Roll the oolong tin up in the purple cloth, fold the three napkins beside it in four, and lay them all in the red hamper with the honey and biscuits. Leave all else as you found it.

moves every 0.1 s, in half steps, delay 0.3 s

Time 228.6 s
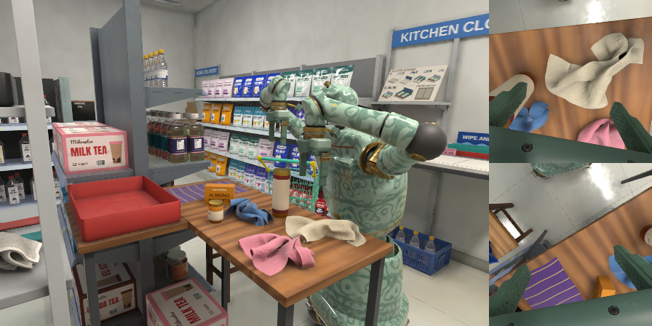C511 R533539546500600499528499404110e529499617 L552557467500600500529500404110e611521430

hold
R499500496498506494500 L501498502
R491502488493514483497
R488504481493520477500
R487504479492522475500 L500500500
R491506478490522476500
R489506478490522476497
R491508478490522474500
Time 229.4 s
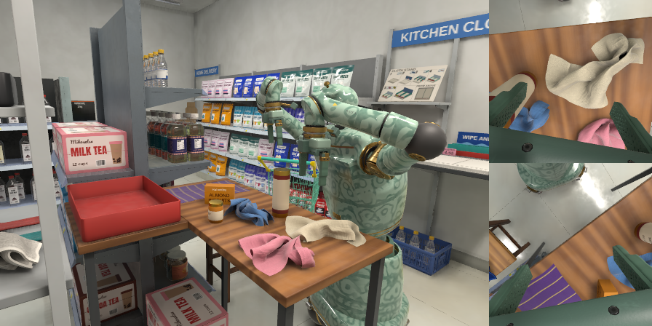C511 R531539543513599495517493402107e526502617 L551557467500600500529500404110e611521430

R492510475490522476500
R492510475492522475500
R494510474492522475497
R496512474490522476500
R495512472490522476500
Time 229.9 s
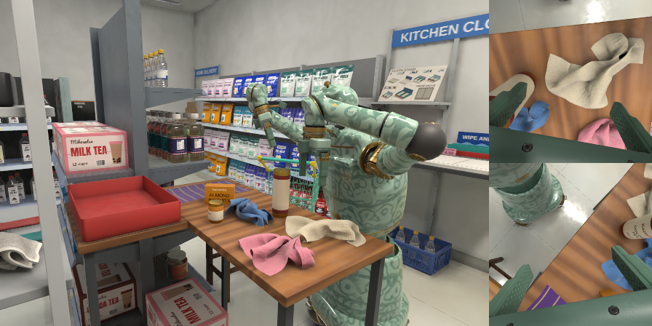C511 R528542537533593482493483402104e521512616 L551557467500600500529500404110e611521430

R495512472490522476500
R494514470490522474497
R496514469490522474500
R496514469490522476500
R499516470490522476500
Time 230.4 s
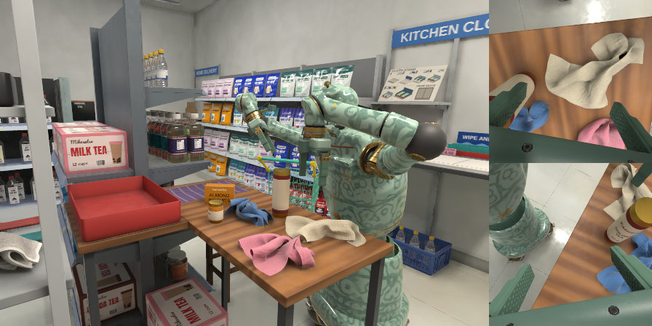C511 R526545529548581466469480407098e516522615 L552557467500600500529500404110e611521430

R498516468490522476497
R497516467492522475500
R497516467492522473500
R497518467490524474500
R497516467490524476497
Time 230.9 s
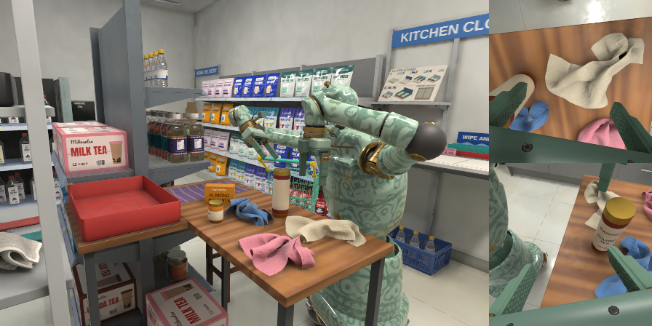C511 R525550520557564448444483419095e512537615 L551557467500600500529500404110e611521430

R499516466490522476500
R501516465490522476500
R499520466490522476500
R499518466490522476500
R504522462493516481500
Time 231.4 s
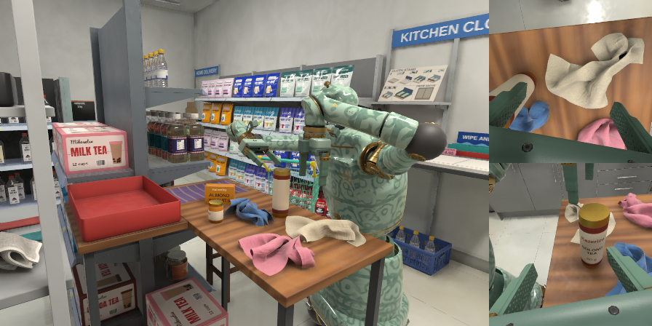C511 R524555510557545431426493434092e512551615 L552557467500600500529500404110e611521430

R509526458496508491497
R513532452499502498497
R516534448
R515526462
R508512482
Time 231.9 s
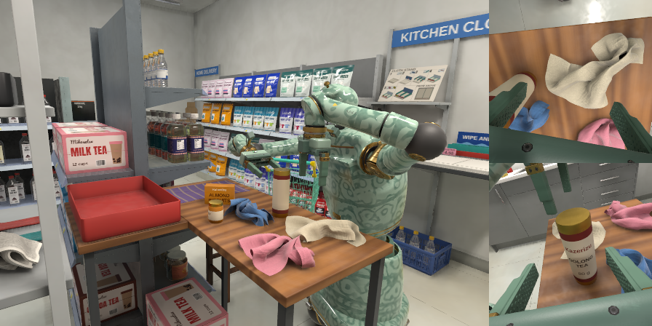C511 R524561501554534423418500443089e513560612 L551557467500600500529500404110e611521430

L503498501
R501498502
hold
hold
hold
R503496501
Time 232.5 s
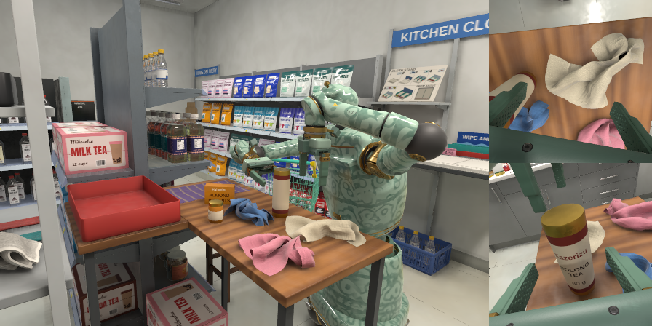C511 R527566494554534423418500443089e514562605 L552557467500600500529500404110e611521430

hold
R501498502
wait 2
R514510481500500500497
R526520462500500500494
R529524458
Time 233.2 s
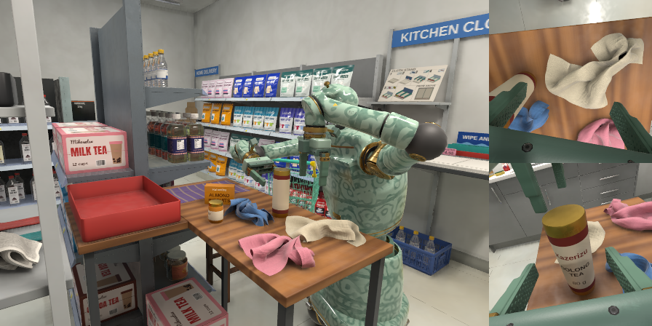C511 R527566494554534423418500443089e514562605 L552557467500600500529500404110e611521430

R523520465498500501497
R518514476
R513508484
R505504491
hold
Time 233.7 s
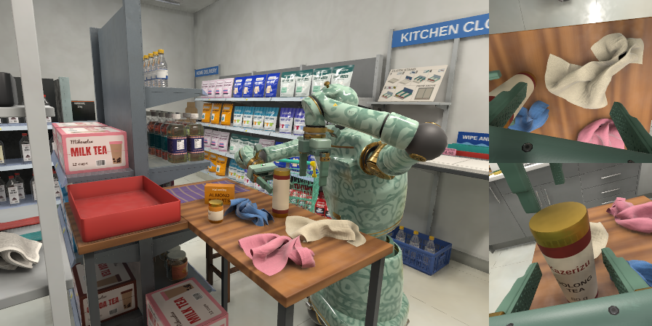C511 R532571486554534423418500442080e516565597 L552557467500600500529500404110e611521430

hold
R503498501500500500487
hold
hold
hold
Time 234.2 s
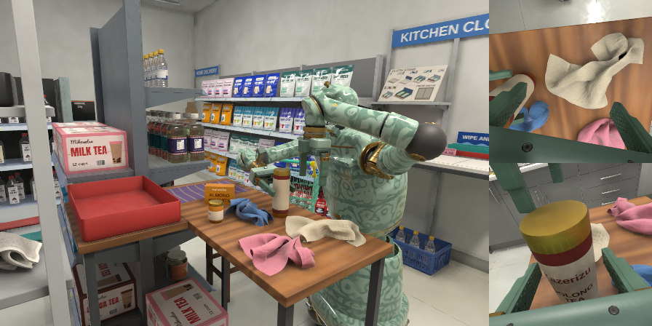C511 R533572484554534423418500442080e517565596 L552557467500600500529500404110e611521430

R500498500500500500486
hold
hold
R501498502500500500490
R501498502500500500490
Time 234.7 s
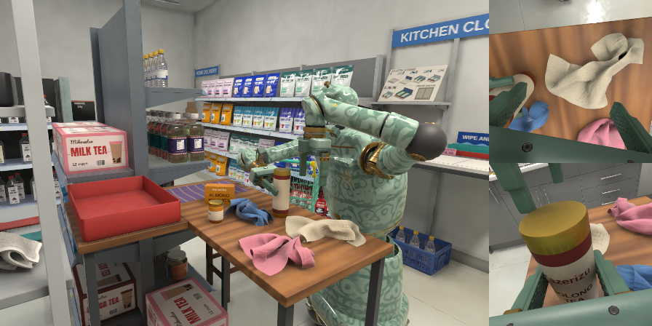C511 R533572484554534423418500442054e517565596 L552557467500600500529500404110e611521430

R503498501500500500490
hold
hold
hold
hold
hold
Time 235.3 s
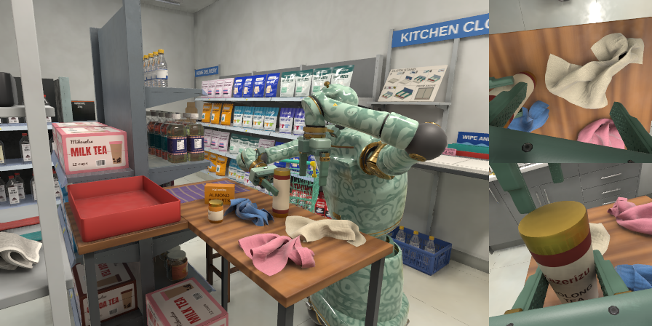C511 R533572484554534423418500442054e516565596 L552557467500600500529500404110e611521430

R498456505
R494418511
R491412516
R490432517501500502500
R483460522509502507500
R477482529519502514500
R472492537524500516500
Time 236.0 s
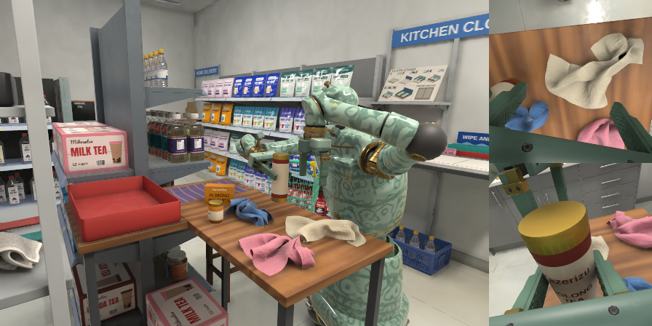C511 R531556487554535423418500442054e515556597 L552557467500600500529500404110e611521430

R465496542526500518500
R460496546524500518500
R455496550524498518500
R451496556524500518500
R448496557526500518500
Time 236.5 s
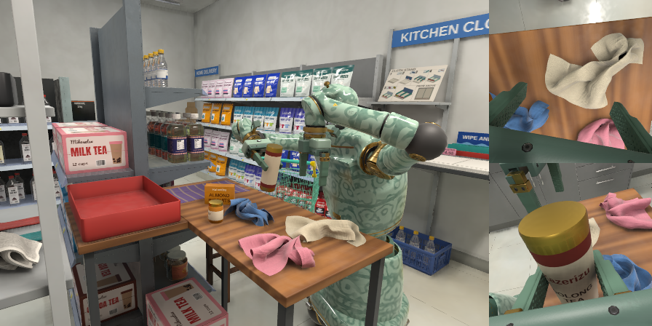C511 R524553495548555431418500443054e514544601 L552557467500600500529500404110e611521430

R446498558526500518500
R446500558524500518500
R446500560524500518500
R446500560526500518500
R449500555526500518500
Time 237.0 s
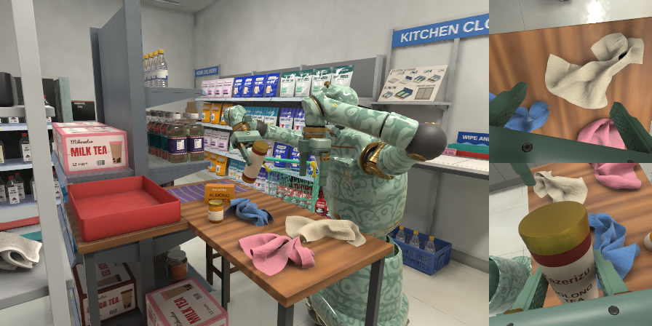C511 R509553512536577448418500443054e515528606 L552557467500600500529500404110e611521430

R450502552524500518500
R451504550525498520500
R453506549527498519500
R454508546527500519500
R453512544527500519500
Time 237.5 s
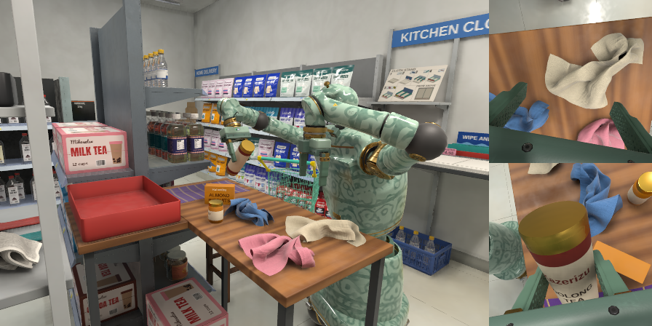C511 R496554525524590465418500443054e517521606 L552557467500600500529500404110e611521430

R451514545527500519500
R451516545526500518500
R453518544527500519500
R453522544527498519500
R452524543525498520500
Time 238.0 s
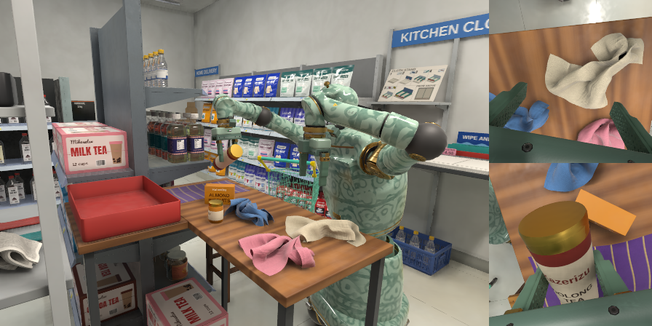C511 R483557538508599488418500443054e521515602 L552557467500600500529500404110e611521430

R452524543524500518500
R452524543527500519500
R456522537524500518500
R474514521515498511500
hold
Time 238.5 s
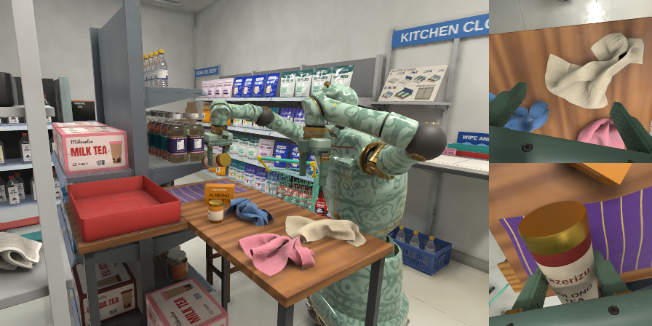C511 R470563550492599512418500443054e522515598 L552557467500600500529500404110e611521430

hold
R503498501
hold
R500504500501500502500
R496532501503500503500
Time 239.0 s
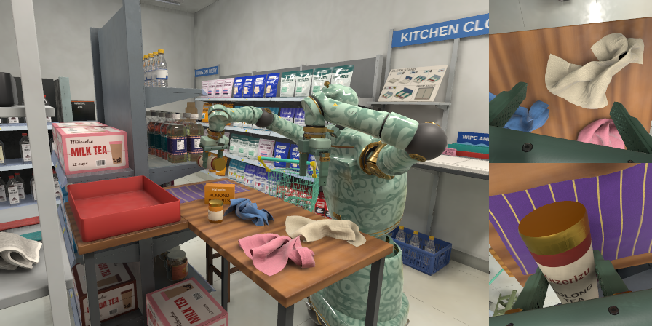C511 R465566553485597521418500442054e522516596 L552557467500600500529500404110e611521430

R493564505506500504500
R490574508506500504500
R492566507506500504500
R494550507504500505500
R497538503504500505500
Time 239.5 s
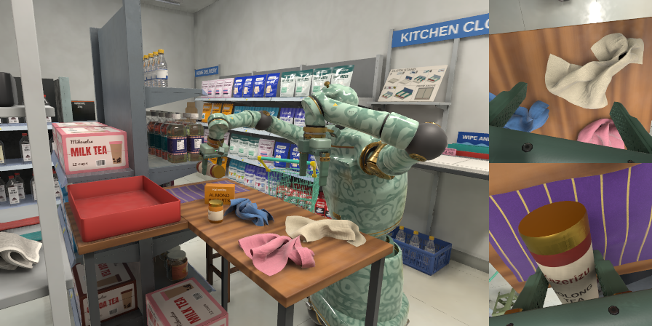C511 R464575554483596524418500443054e520520596 L552557467500600500529500404110e611521430

R499526503503500503500
R501518502
R503512501
R502510499
R500506500
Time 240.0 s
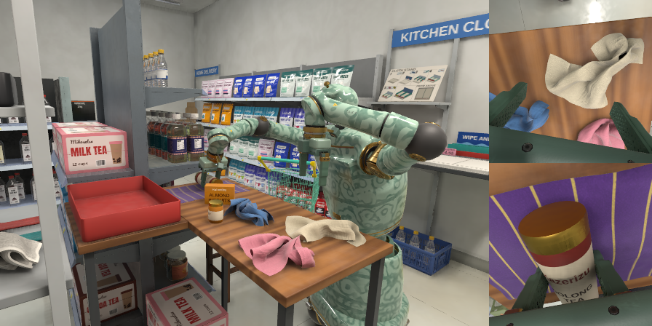C511 R463587555481594528418500443054e518526597 L552557467500600500529500404110e611521430

R500502500
R503500501
hold
hold
hold
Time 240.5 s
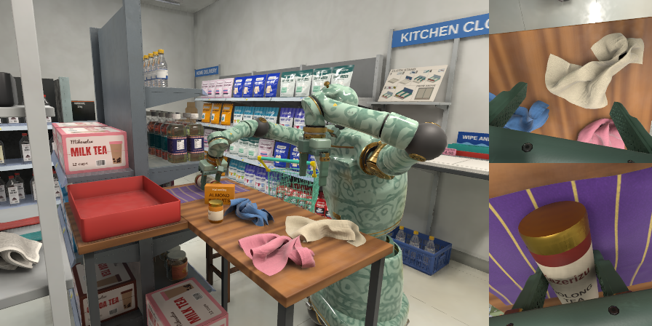C511 R462590555480594528418500443054e517528597 L552557467500600500529500404110e611521430

R501498502500500500505
hold
R500498500501500502510
R502498499501500502506
hold
hold
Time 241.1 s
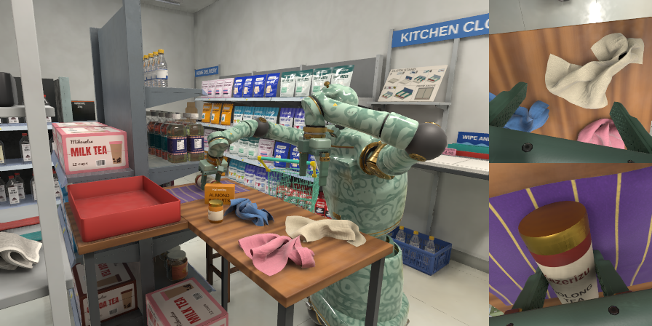C511 R463590555481594528418500443064e517528597 L552557467500600500529500404110e611521430

R501498502500500500507
hold
hold
hold
R500498500500500500508
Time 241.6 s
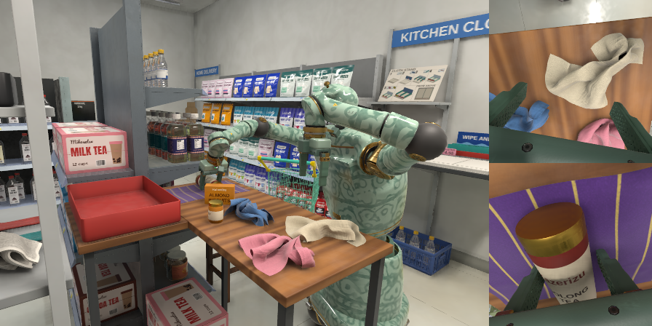C511 R463590555480594528418500443067e517527597 L552557467500600500529500404110e611521430

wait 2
R503500501
R504494499
R505484496
R508470493
R508456488
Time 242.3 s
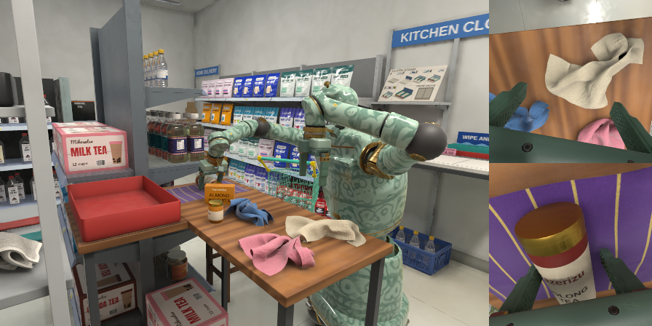C511 R463590555480594528418500443075e517527597 L552557467500600500529500404110e611521430

R511442485
R516430481
R515442483
R508472493
R502492499
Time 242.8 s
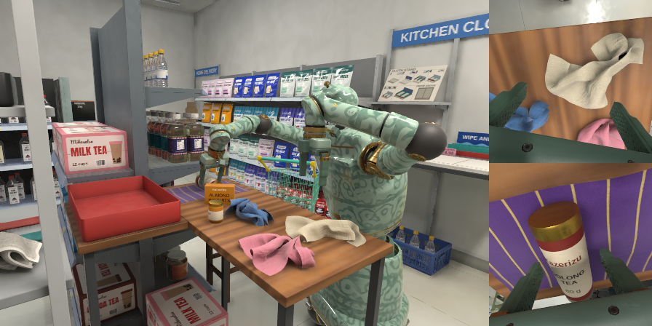C511 R465579552480594528418500442075e521521593 L552557467500600500529500404110e611521430

hold
hold
R504496520497500497495 L480504542500514500492
R507494540493500494490 L458508583500528500484
R508494553491502493500 L449510604498534501500
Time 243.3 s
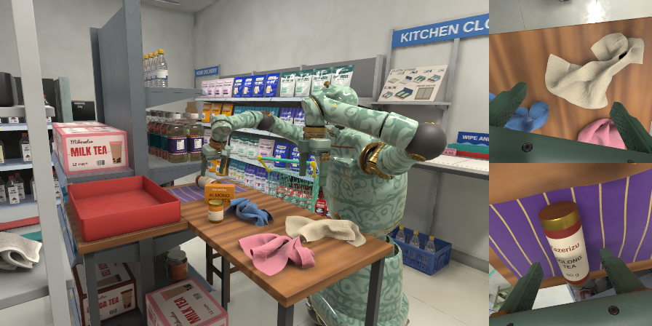C511 R466573550480594528418500442075e522519592 L552557467500600500529500404110e611521430

R511494549491502493495 L451510604500534500492
R511494545491500493500 L452510601501536502500
R511496545491500493495 L449510600501536502492
R511496545491500493500 L448510602501534502500
R512498541491500493495 L448510602501534502492
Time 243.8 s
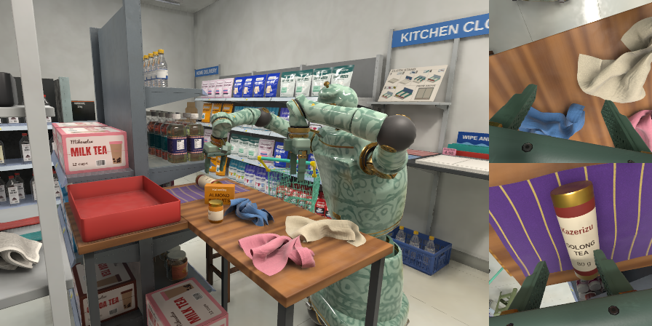C511 R468572560484596522418500443060e520516606 L542559487501600500506500400086e594517437

R513500538491500493500 L450510602501536502500
R513500538491500493496 L451512599501534502492
R514500540493500492500 L453518588501534502500e435526569
R516502541493500494497 L457526571501534502493e444538559
R517506538494500496500 L458530562501532502500e451540556
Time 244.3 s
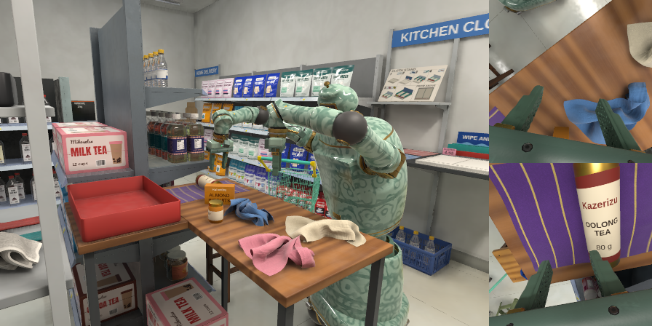C511 R471572572490599513418499443046e519515625 L527563516501600500471500404062e567516459

R516510541494500496496 L458528562501532502492
R516514541493500494500 L458528562501534502500
R517516538493500494497 L458528562501534502493
R518518534494500496500 L460530561501532502500
R514520529496502495496 L459530564501532502492
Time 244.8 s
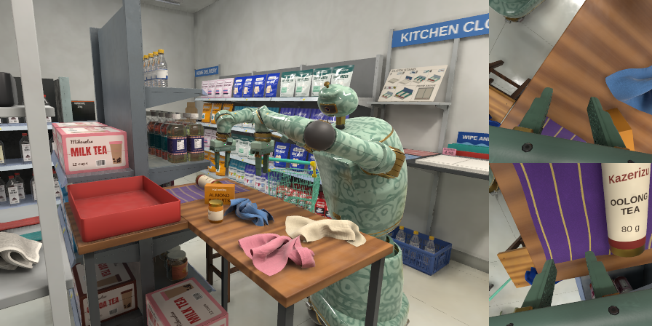C511 R474574582494600507418499442039e521516636 L517569533501600500446500416047e556524473

R510522520496502495500 L458528562499534503500
R507522512494500496500 L460530557499532503500
R505524507 L470534544501520502500
R503528501 L482536526
R502532499 L487540516
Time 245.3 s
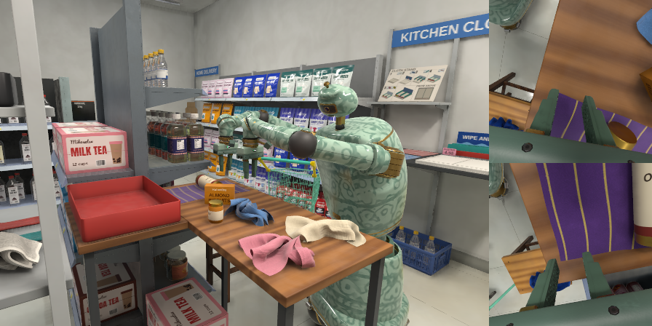C511 R478580590499600501418500443032e522521648 L505578552501600500421500438032e547535496

R502532499 L489538515
R503522501 L493522509
R502506499
hold
hold
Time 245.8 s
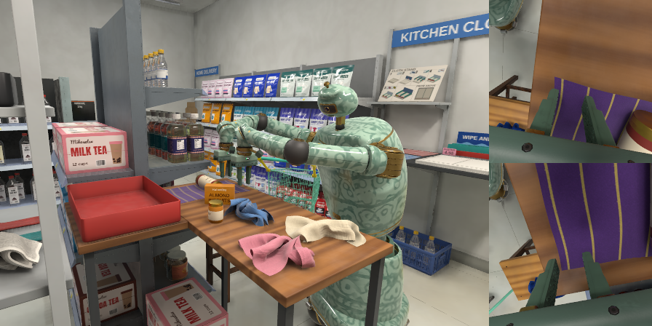C511 R478588591500600500418500443032e521525648 L500588558501600500418501443032e546542503

hold
hold
hold
L503498501
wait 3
R498506501 L503506501
R496514501 L505512502
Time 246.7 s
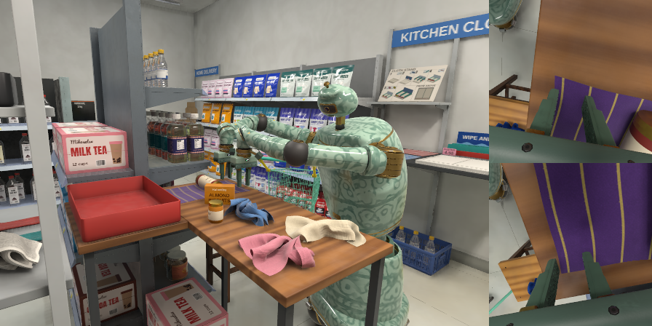C511 R478588591500600500418500443032e521525648 L500588558500600500418500443032e546542502

R497516499 L507516502
R497512499 L504514500
R500510500 L503510501
R501510502 L503508501
R503508501 L503508501
R502508499 L500506500
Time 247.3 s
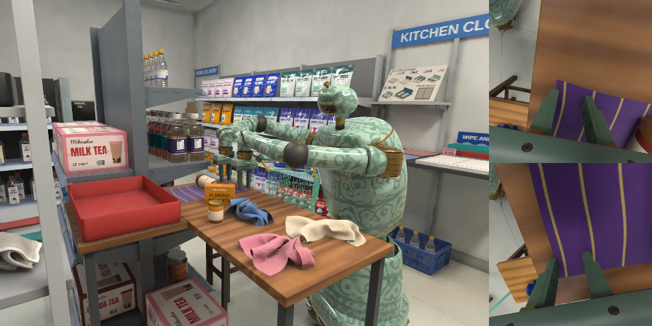C511 R477592591500600500418500443032e521527648 L501592559500600500418500443032e546544502

L500504500
hold
hold
R501506502
R500504500499500498494 L500502500500500500495
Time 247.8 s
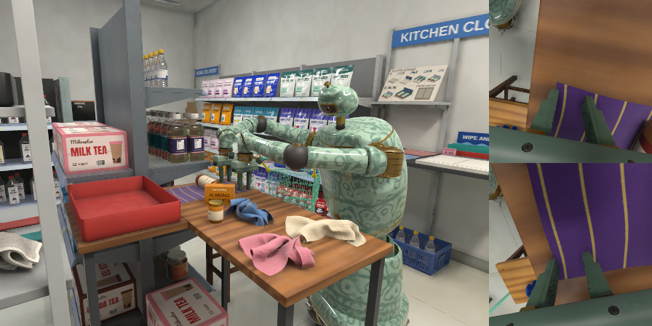C511 R477592591499600500418500443032e520528648 L501593559500600500418500443032e546545502

L499502498
R497504499500500500493 L497502497498500501490
R497504497 L496502495
R497504497500500500497 L494502496500500500490
R497504497 L494502496500500500500
R495504498500500500495 L497502497500500500490
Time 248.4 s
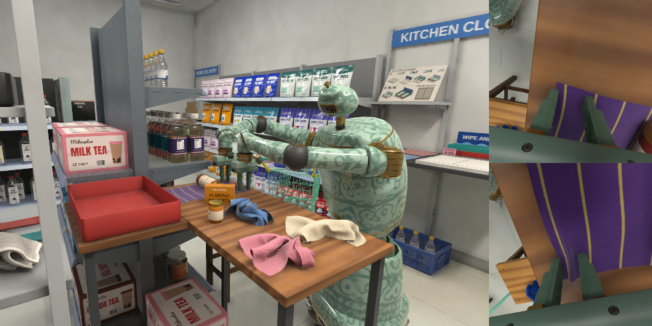C511 R477592590500600500418500443021e520528648 L501593558500600500418500443032e546545502

R495504498 L497502497498500501490
R495504498500500500493 L494500496500500500491
R494502496500500500493 L493500494500500500494
R493502494500500500495 L493500494
L494500496500500500495
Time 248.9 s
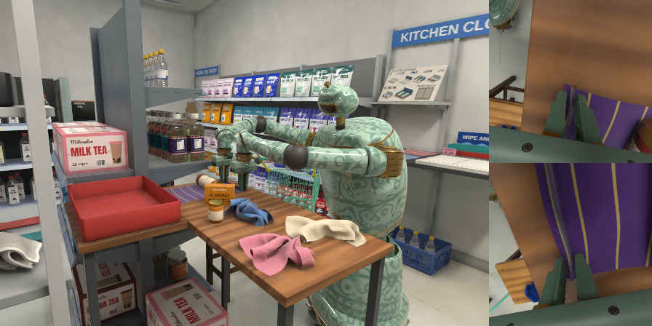C511 R476592589500600500418500443004e520528646 L500593558500600500418500443012e546545502

hold
hold
R500502500
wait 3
R498486501 L499484498
R497468499 L497466497
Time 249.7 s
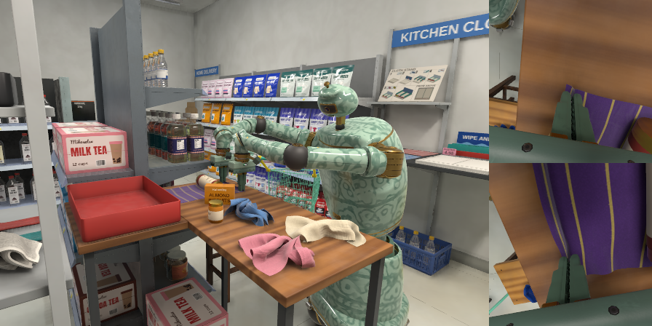C511 R475592589500600500418500443002e519528645 L498593557500600500418500443002e546545502

R496458495 L494456496
R493456494501500502500 L493456494499500503500
R488456492496500506500 L487456490494500507500
R482454488492500512500 L481454486492500512500
R476456484491500514500 L478456483491500514500
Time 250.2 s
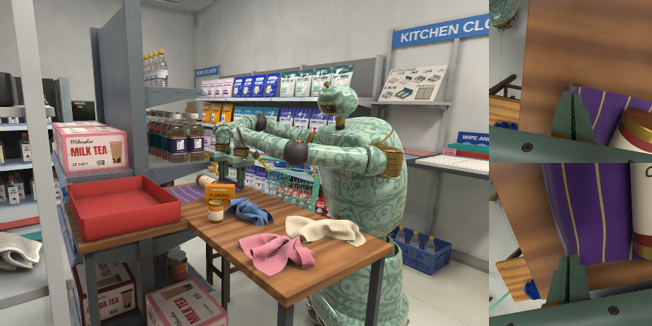C511 R474586588500600500418500443002e520525644 L497586556500600500418500443002e546542503

R473460481491500514500 L475460480489500515500
R472468479491500514500 L473468481490500513500
R472474479491500514500e502492495 L471474481490500513500
R472478479491500514500 L472478479491500514500
R470480478490500513500 L471480477491500514500
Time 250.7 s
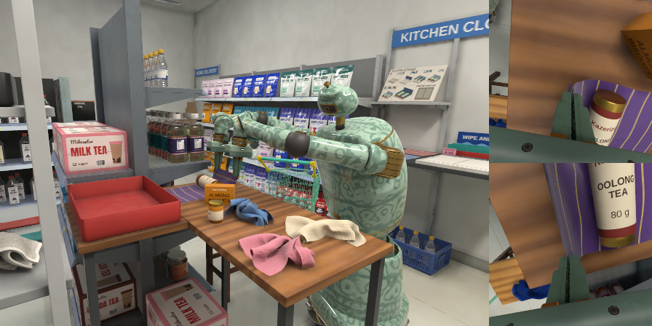C511 R468575584490599493419487443002e521522643 L491576552489599492419487443002e547534504

R470486478490500513500 L470484478491500514500
R472490479491500514500 L470490480490500513500
R475496480492500512500 L473496481492500512500
R476500482492500512500 L476500482494500511500
R476506482492500512500 L476508482494500511500
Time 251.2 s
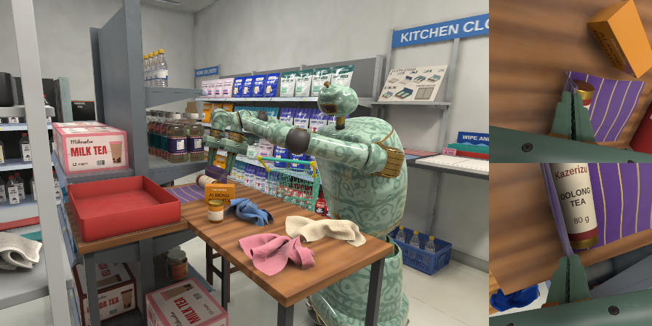C511 R459570578478596484421473445002e520521641 L483571546478596484421473445002e548532506

R478510483493500509500 L478510483494500511500
R479512485493498509500 L479510485491500510500
R479510485493500509500 L479510485493500509500
R480510487494500507500 L481512486
R483510485 L483512485
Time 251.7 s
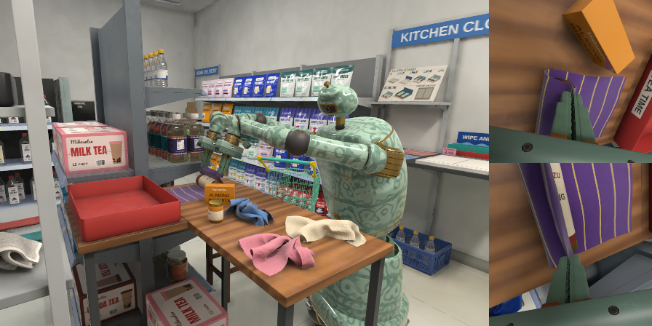C511 R452572573468592478425461447002e518525639 L475573541468592477425461447002e547534506

R483512485501500502500 L484510487
R484510487 L485510489
R485510489 L485510489
R486510491 L485510489
R491506493 L491504493
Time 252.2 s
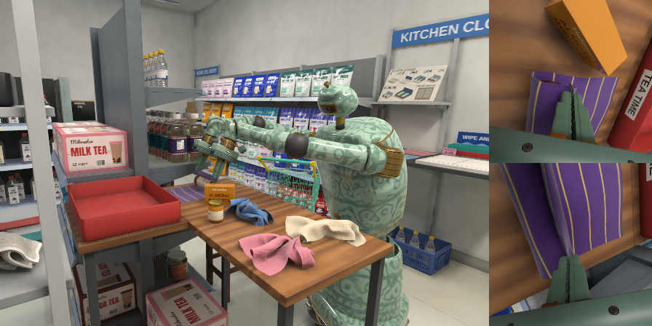C511 R447576569465591476426458448002e516528635 L470576537466591476425458448002e547536507

hold
hold
hold
hold
hold
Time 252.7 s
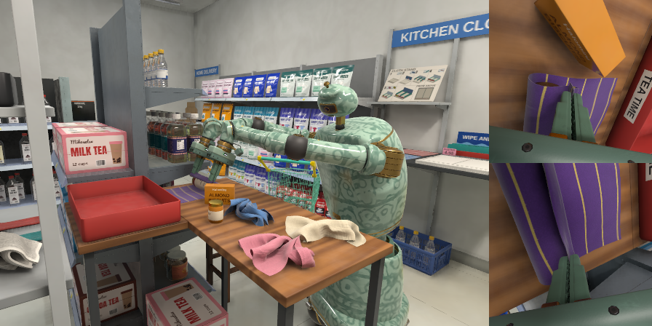C511 R444577568465591476426458448002e515529632 L468578535466591476426458448002e547538509

R503498501
hold
hold
hold
R502498499500500500510 L502500499498500501510
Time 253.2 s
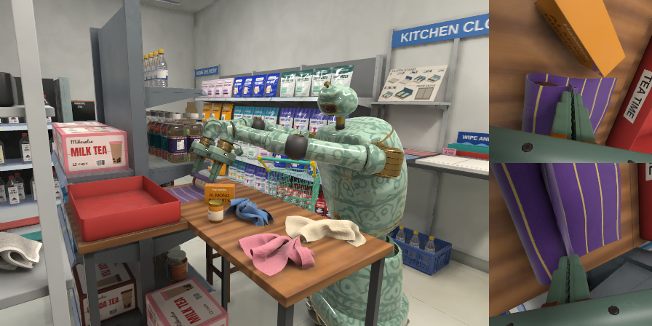C511 R445577568465591476426458448002e515529632 L468578535466591476426458448002e547537509

R502498499500500500508 L502500499498500501508
hold
R501498502500500500497
hold
R502498499500500500505
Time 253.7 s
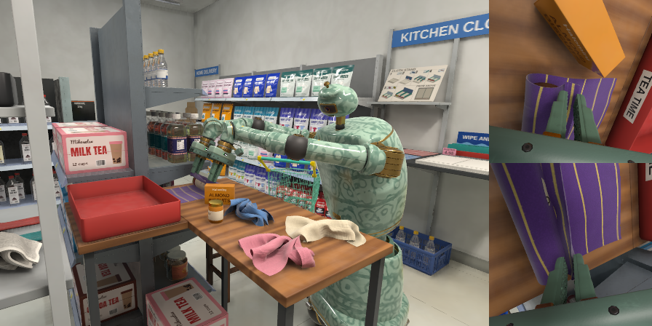C511 R445577568465591476426458448009e515529632 L468578535465591475426457448010e547538509

hold
hold
R501498502500500500510 L501498502500500500508
hold
hold
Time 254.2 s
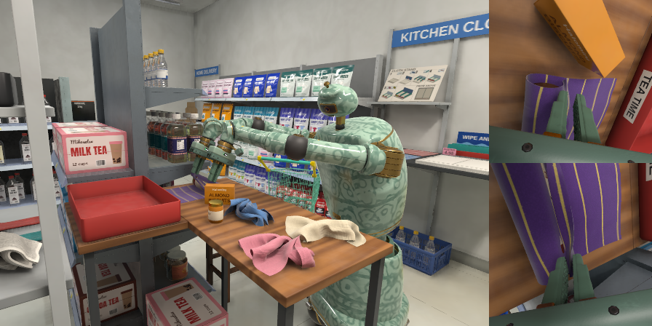C511 R445577568465591476426458448008e515529632 L468578535465591475426457448010e547538509

L502498499
R502500499 L502498499
R496502495 L497500497
R490506491 L491504493
R485510489 L484508487
